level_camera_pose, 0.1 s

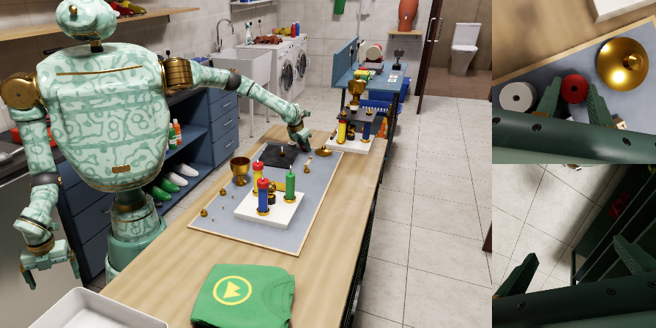R -595 774 770, 0 100 0, 95 0 32, 110. L 252 692 1468, 37 90 22, 51 0 -86, 36. Base. Camera 1581, -1 46 89, 100 3 0
R351694443500600500595500532110 L563673617537590522551500414036 B500500500

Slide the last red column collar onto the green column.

L563666616537590522551500414025
